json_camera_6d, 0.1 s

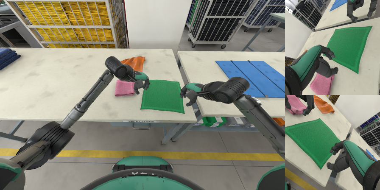R 222 25 488, 0 61 79, -15 -78 60, 36, tips 15 21 124, 24 72 125, 6 72 125, -10 40 66, -22 39 60. L -5 -28 523, 1 61 79, -71 56 -42, 36, tips 15 -22 124, 24 -72 125, 6 -73 125, -10 -40 66, -22 -39 59. Base. Head 0 45. Camera 1283, 0 -61 -79
{"right": {"position": [0.222, 0.025, 0.488], "rotation": [-0.989, 0.117, -0.094, -0.150, -0.784, 0.602], "gripper": 0.036, "thumb": [0.015, 0.021, 0.124], "index": [0.024, 0.072, 0.125], "middle": [0.006, 0.072, 0.125], "ring": [-0.010, 0.040, 0.066], "little": [-0.022, 0.039, 0.060]}, "left": {"position": [-0.005, -0.028, 0.523], "rotation": [0.702, 0.559, -0.441, -0.712, 0.559, -0.425], "gripper": 0.036, "thumb": [0.015, -0.022, 0.124], "index": [0.024, -0.072, 0.125], "middle": [0.006, -0.073, 0.125], "ring": [-0.010, -0.040, 0.066], "little": [-0.022, -0.039, 0.059]}, "base": [0.000, 0.000, 0.000], "head": [0.001, 0.779]}

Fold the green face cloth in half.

{"right": {"position": [0.220, 0.029, 0.494], "rotation": [-0.989, 0.117, -0.094, -0.150, -0.784, 0.602], "gripper": 0.036, "thumb": [0.015, 0.021, 0.124], "index": [0.024, 0.073, 0.125], "middle": [0.006, 0.072, 0.125], "ring": [-0.010, 0.040, 0.067], "little": [-0.021, 0.040, 0.060]}, "left": {"position": [0.003, -0.012, 0.517], "rotation": [0.789, 0.482, -0.381, -0.614, 0.628, -0.478], "gripper": 0.036, "thumb": [0.015, -0.021, 0.124], "index": [0.024, -0.073, 0.125], "middle": [0.006, -0.073, 0.125], "ring": [-0.010, -0.040, 0.067], "little": [-0.021, -0.039, 0.059]}, "base": [0.000, 0.000, 0.000], "head": [0.001, 0.778]}
